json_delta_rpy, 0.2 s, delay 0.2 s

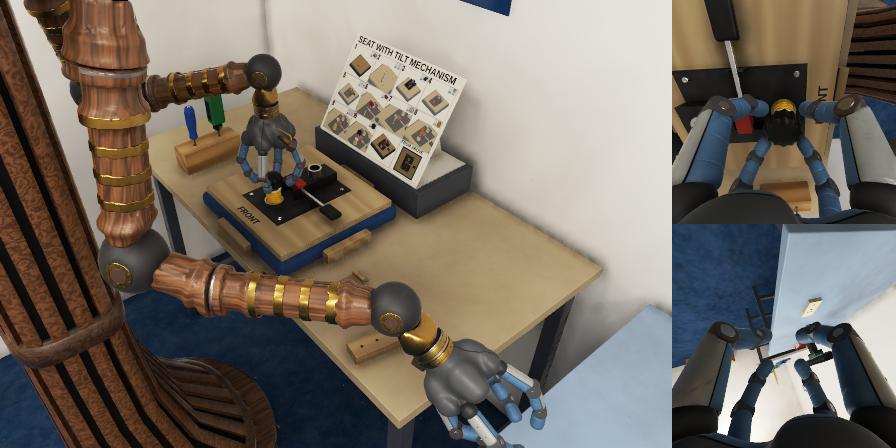R 366 -772 941, 35 -65 -67, 58 -41 70, 53, tips 0 -37 179, 36 0 179, 0 36 179, -37 0 179. L 452 63 944, -2 -1 -100, -74 -68 2, 66, tips 0 42 179, 43 0 179, 0 -43 179, -43 0 179. Base. Camera -158 -1012 1772, 47 62 -62, 79 -61 -2

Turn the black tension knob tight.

{"right": {"grip": 0.28}, "left": {"grip": 0.31, "thumb": {"thumb_x": 0.0, "thumb_y": -2.7, "thumb_z": 0.0}, "index": {"index_x": -3.1, "index_y": 0.0, "index_z": 0.0}, "middle": {"middle_x": 0.0, "middle_y": 4.6, "middle_z": 0.0}, "ring": {"ring_x": 4.9, "ring_y": 0.0, "ring_z": 0.0}}}
